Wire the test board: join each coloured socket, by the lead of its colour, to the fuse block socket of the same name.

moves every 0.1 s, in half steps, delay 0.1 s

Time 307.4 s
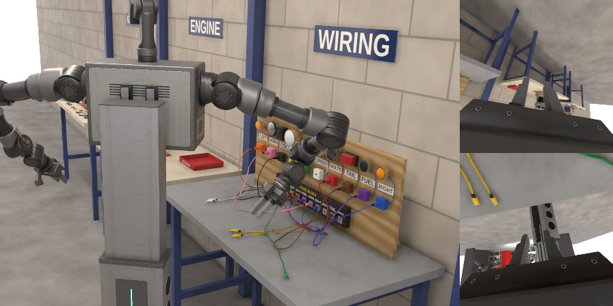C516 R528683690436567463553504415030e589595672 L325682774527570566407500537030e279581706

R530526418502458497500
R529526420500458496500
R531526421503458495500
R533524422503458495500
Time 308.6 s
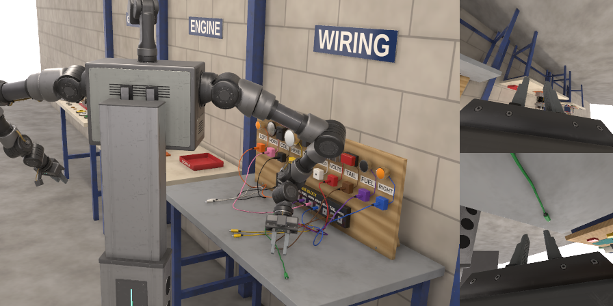C516 R548698645489575434599501486030e587601668 L325682774527570566407500538030e279581706

R526518457504472498500
R517514471503482499500
R510508483503490499500
hold
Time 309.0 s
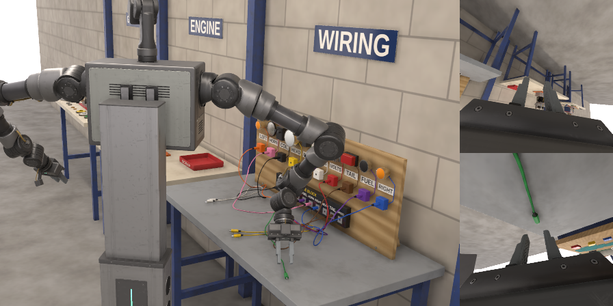C516 R552702637501576435600501503030e586603665 L325682774527570566407500537030e279581706

hold
hold
R500506500
R502514501
R503526499498498499500
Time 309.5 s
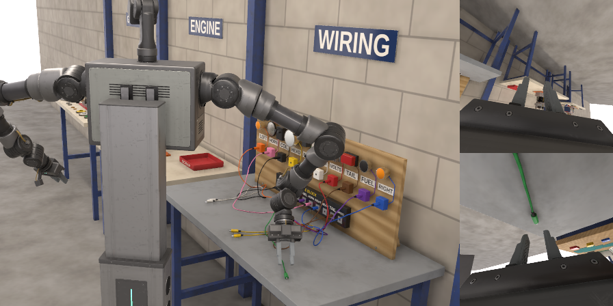C516 R552702637502577436600501504030e586602664 L325682774527570566407500537030e279581706

R503536499
R503538499
R503534499501500498500
R503524499
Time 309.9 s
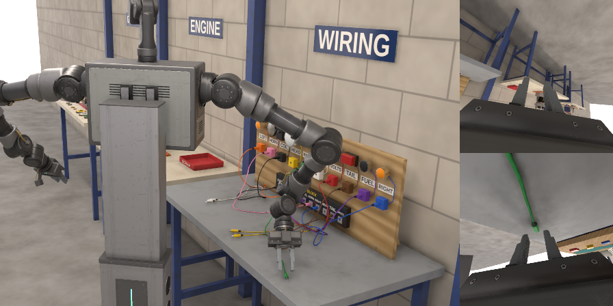C516 R553709637503576435600500505030e584607665 L325682774527571566407500537030e279581706

R500516500
hold
hold
hold
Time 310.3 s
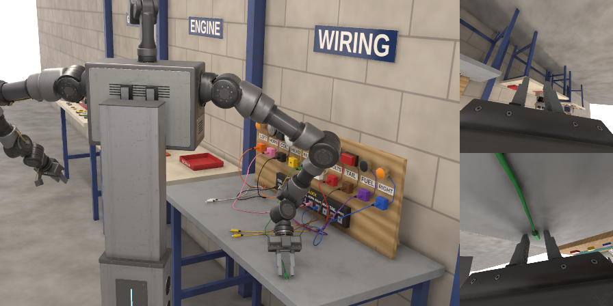C516 R553712637503576436600500505030e582610665 L325682774527570566407500537030e279581706

R500500500500500500470
hold
hold
hold
hold
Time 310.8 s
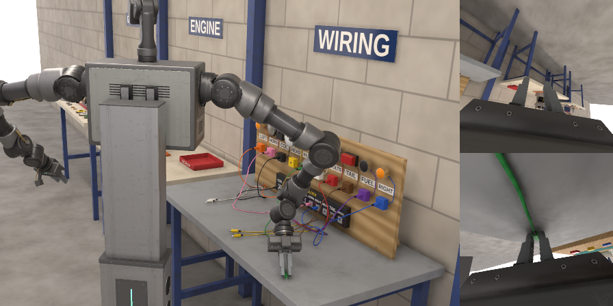C516 R553712637503576436600500505012e582610665 L325682774527570566407500537030e279581706

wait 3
R500490500
R500480500
R500466507500496500500
R499454518500494500500
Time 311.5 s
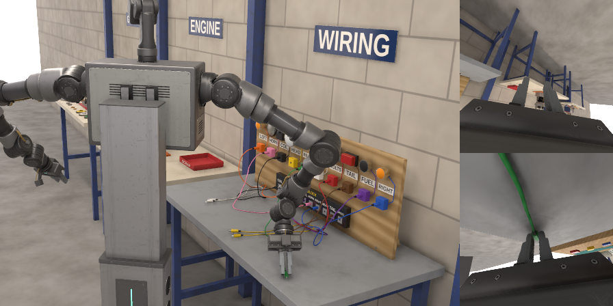C516 R553710637503576436600500505011e583608665 L325682774527570566407500537030e279581706

R495446539500486500500e510484529
R494444557499480502500e505494550
R492454568499476502500e498504566
R491466569498474499500e491510585
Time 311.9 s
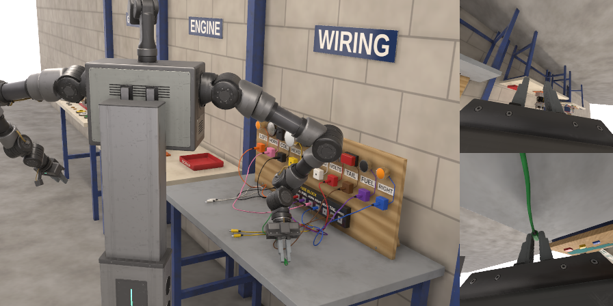C516 R553701643509577437599500513011e585605669 L325682774527570566407500537030e279581706

R491474569498474499500e485506607
R492474577498472499500e479496632
R492472584500470500500e472486644
R491470593500466500500e458482652
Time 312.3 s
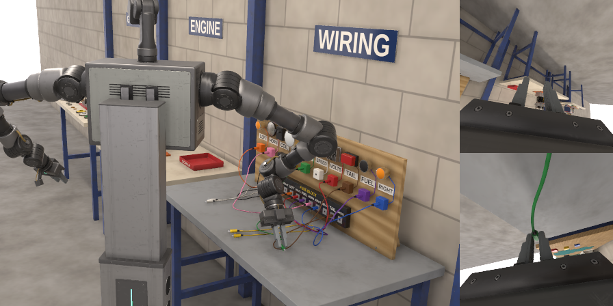C516 R551695657519577439595500530011e583606689 L325682774527570566407500537030e279581706

R491466602498462499500e444476655
R489464608498460499500e429468653
R488464614498458499500e419460647
R488466614500458500500e411450638
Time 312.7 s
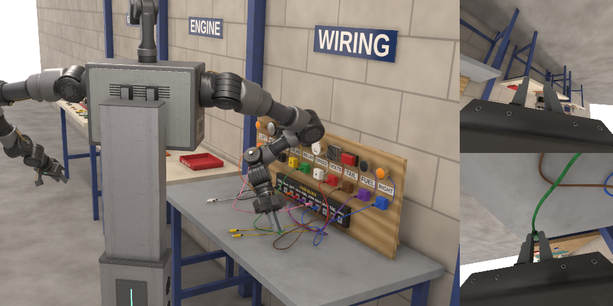C516 R549688676534577445585500553011e573601718 L325682774527571566407500537030e279581705

R488468614500458500500e402440628
R487470611500460500500e402438609
R486470613500458500500e401436595
R487472611500460500500e412442573
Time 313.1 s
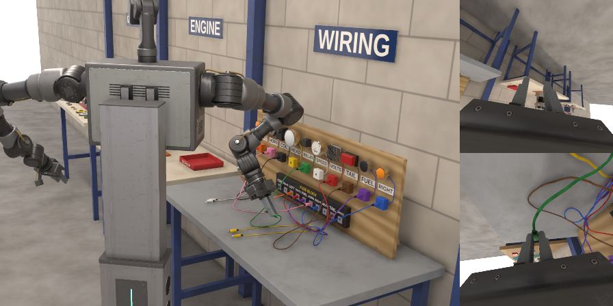C516 R547682699548577457567500575011e555590743 L325682774527571566407500537030e279581706

R487474611500458500500
R488476609500460500500
R488478609500458500500e435452538
R489478612500458500500e435448535
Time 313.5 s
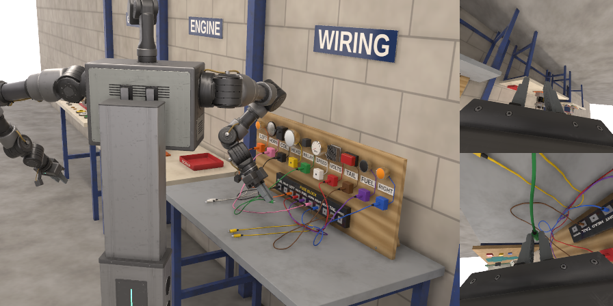C516 R544677721558576472543501590011e541579755 L325682774527571566407500537030e279581706

R488478614500458500500e444454527
R486480613500460500500e462464517
R487482611502460501500e469468512
R489484612502458501500e471470510
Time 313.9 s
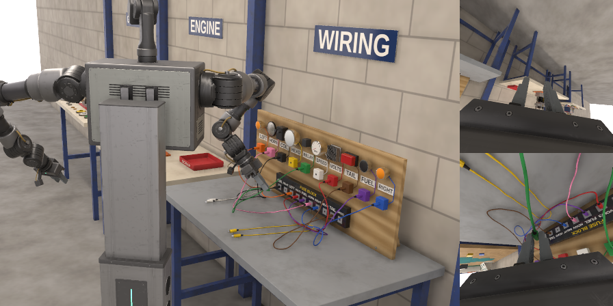C516 R542672743564576488517501599011e530571761 L325682774527571566407500537030e279581706

R490486610502458501500e474472508 Le500500500
R487488611500458500500e485480505 Le500500500
R487488611500458500500e497484501
R487492611502458501500
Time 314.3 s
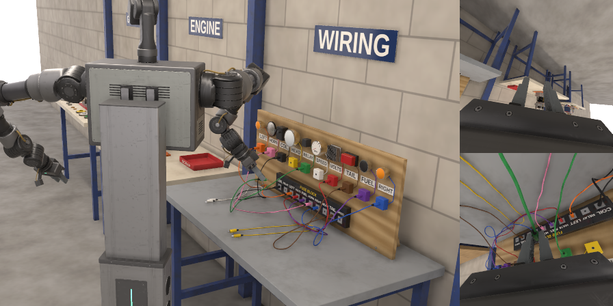C516 R539670765564577507489501599011e525565762 L325682774527570566407500537030e279581705

R487496611502458501500e504492500
R489506601502462501500e517516494 Le500500500
R492526584500468500500e531540491
R500548563502476501500e535570484
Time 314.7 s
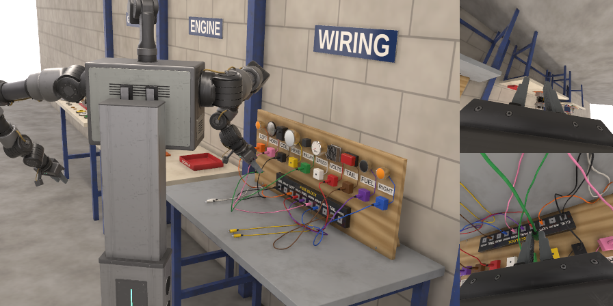C516 R537669786560577524462501593011e526564762 L325682774527570566407500537030e279581706

R512568547502486501500e538586479
R531582535502492501500e539588474
R550584530e536584470
R564580534
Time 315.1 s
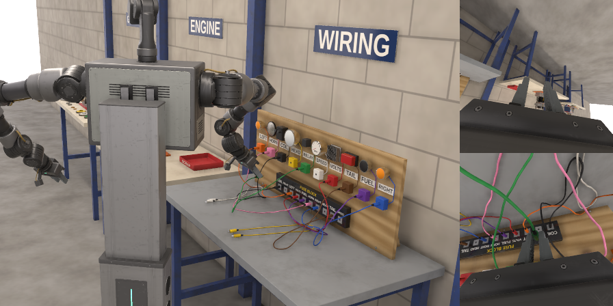C516 R539680797557576530452501588011e533579759 L325682774527571566407500537030e279581706

R571572538
R571564540
R559550538
R546538532
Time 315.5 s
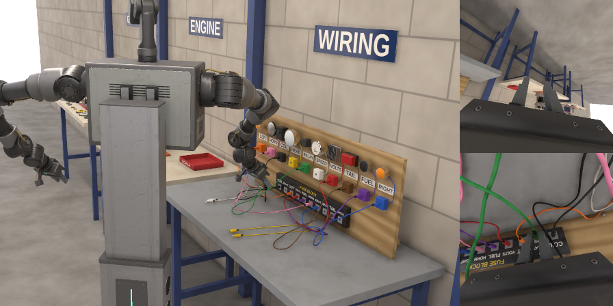C516 R552694805557576531451501587011e535591755 L325682774527571566407500537030e279581706

R531526523
R516516512
R507506504
hold
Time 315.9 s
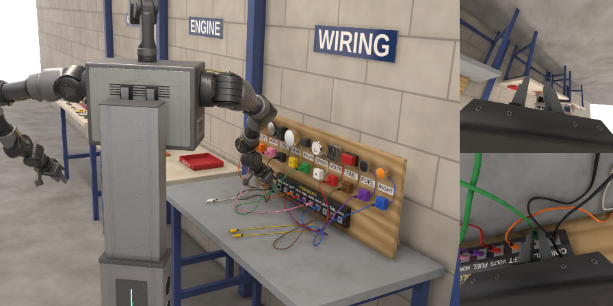C516 R558700810556577531451500587011e533596754 L325682774527571566407500537030e279581706

hold
hold
R507500500
R512498500
R520496498500502500500
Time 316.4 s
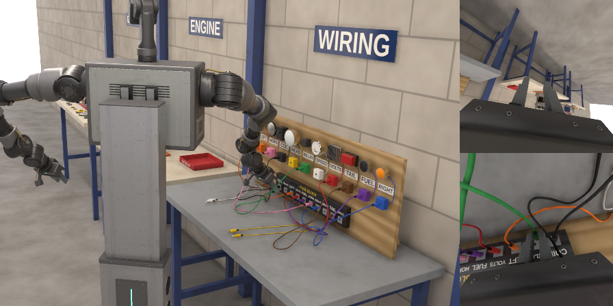C516 R559700810556577531451500587011e534596753 L325682774527570566407500537030e279581706

R524494498
R527494502
R525496505
R521498508
